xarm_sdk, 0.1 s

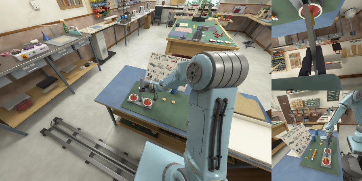R 453 361 170, -1 82 -57, -100 -1 0, 11. Base. Head 23 48. Camera 13 216 675, 62 26 -74, 39 -92 0
arm.set_servo_cartesian([453.3, 361.0, 169.6, -179.9, 55.0, -89.2])
arm.set_gripper_position(132)
base.move(0.0, 0.0, 0.0)
head.move(23.1, 47.7)

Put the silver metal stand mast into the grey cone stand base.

arm.set_servo_cartesian([453.3, 361.0, 166.6, -179.5, 55.0, -88.7])
arm.set_gripper_position(1)
base.move(0.0, 0.1, 0.0)
